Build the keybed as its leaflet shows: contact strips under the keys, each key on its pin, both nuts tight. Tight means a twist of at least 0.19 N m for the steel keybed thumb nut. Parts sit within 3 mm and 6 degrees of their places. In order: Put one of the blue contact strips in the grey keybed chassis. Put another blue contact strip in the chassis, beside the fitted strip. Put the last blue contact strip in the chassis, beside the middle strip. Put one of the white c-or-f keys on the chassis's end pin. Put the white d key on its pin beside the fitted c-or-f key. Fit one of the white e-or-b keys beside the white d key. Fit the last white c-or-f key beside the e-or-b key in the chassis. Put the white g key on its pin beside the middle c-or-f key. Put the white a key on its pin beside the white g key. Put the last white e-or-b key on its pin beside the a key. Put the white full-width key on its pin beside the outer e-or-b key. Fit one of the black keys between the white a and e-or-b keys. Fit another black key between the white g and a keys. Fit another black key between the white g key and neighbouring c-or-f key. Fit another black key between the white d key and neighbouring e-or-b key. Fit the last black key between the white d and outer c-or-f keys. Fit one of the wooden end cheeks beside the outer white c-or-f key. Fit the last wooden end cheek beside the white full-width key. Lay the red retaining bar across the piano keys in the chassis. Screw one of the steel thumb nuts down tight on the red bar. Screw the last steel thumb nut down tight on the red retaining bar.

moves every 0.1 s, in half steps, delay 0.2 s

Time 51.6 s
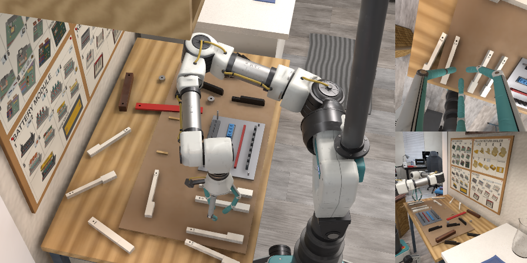C549 R513854468500600501530499595029t500479700i518510699m482510700e499774553

hold
hold
R502498500500500500500
hold
hold
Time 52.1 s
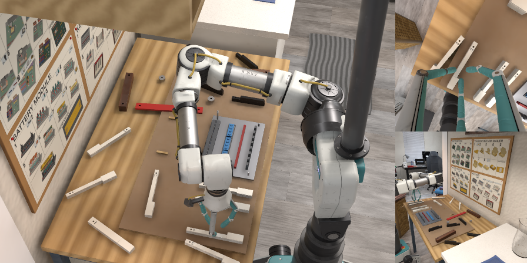C549 R513858463500600500522500597029t500479700i518510699m482510700e498776550

R502512498
R502528498
R502540498
R500542498
R502538500
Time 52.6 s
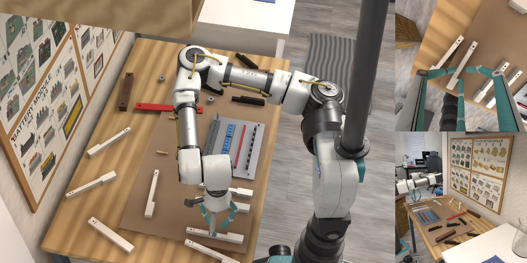C549 R513861463500600500522500597029t500479700i518510699m482510700e497779549

R502530500
R502518498
hold
hold
Rt500504500i498499500m503498500
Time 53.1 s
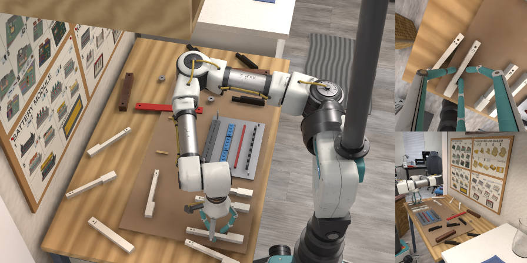C549 R513868463500600500522500597029t500479700i518510699m482510700e497782549

Rt500506500i493496500m505497500
Rt500506500i492495500
Rt500506500i496498500m505497500
Rt500502499m502499499
Rt500506497i495496497m506496497
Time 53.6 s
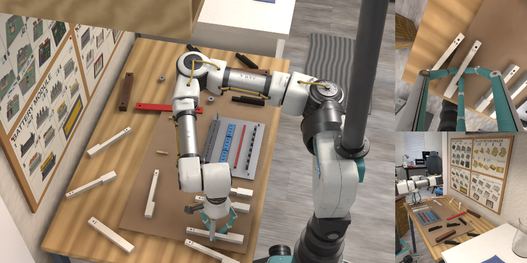C549 R513868463500600500522500597017t500485700i512508700m487508700e497782549

Rt500510496i489492495m510493495
Rt500512496i487491494m512492495
Ri490491496m509492496
Rt500512496i496492498m504492498
R502494498t500511496i498492498m502492498
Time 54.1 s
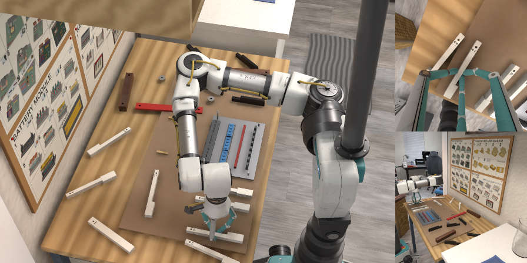C549 R513868463500600500522500597008t500486699i505506697m494506697e497782549

R502478498i498491498
R502456500
R502430504
R505416516t500512496i498491498m501492499e515450525
R510420544
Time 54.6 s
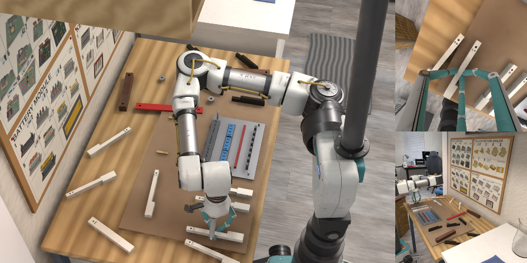C549 R513864463500600500522500597008t500485699i506506697m494506697e498779550

R516436573
R521462601i499490498m501491498
R522482617
R526494623t500513496i500490499m500491499
R526498625
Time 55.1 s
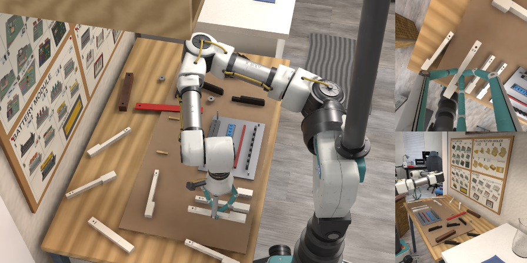C549 R515851479500600499522501597008t500485699i506505697m494505697e505773567

R526498625e596514630
R526498625e610512625
R526498625
R526498623
R524506619
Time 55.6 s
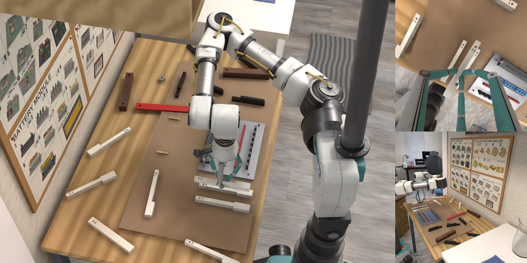C549 R520851507500600499522501597009t500484699i506505698m493505698e526776595

R523516609
R518532579
R512542547
R505534518
hold
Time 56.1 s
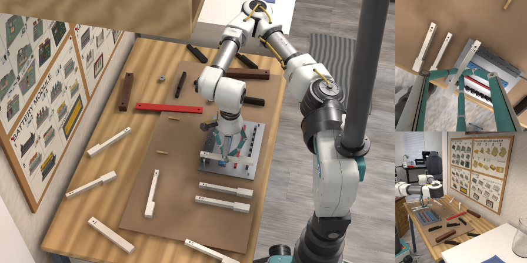C549 R524854527500600499522501597009t500484699i506505698m493505698e551783612

hold
hold
R502500500500500502500
R502502502498500504500
R502504502
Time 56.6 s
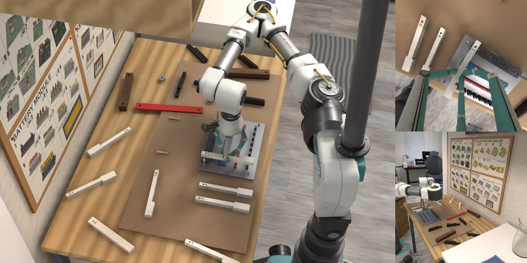C549 R524858529500600500522500597009t500484699i506505698m493505698e552784613

R502506500
R500508498
R502512496
R502518498
R504522498
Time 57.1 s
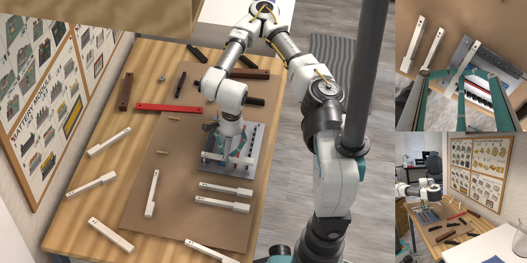C549 R524860529498600499522501597009t500484699i506505698m493505698e553785614

R502520498
R502512498t500511497i500494499m500494499
Rt500504499i500498500m500498500
Rt500499500i501500500m499500500
Rt500499500i501500500m499501500
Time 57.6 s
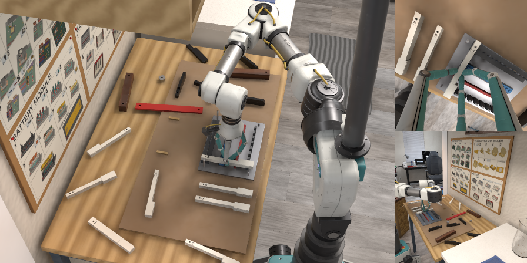C549 R524864529498600499522501597009t500484700i506505698m493505698e553786614

Rt500498500i502501500m498501500
Rt500498500i503501500m497501500
Rt500497500i505502500m496501500
Rm496501500
Rt500500499i506502501m495502501
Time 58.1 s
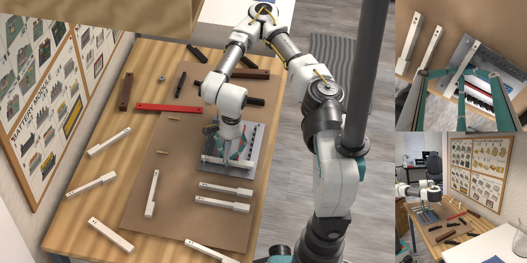C549 R524864529498600499522501597018t500480700i510507698m490507698e553786614

Rt500501500i505502501m495502501
Rt500501500m496502501
Ri502501501
hold
Ri501500500
Rm499500500
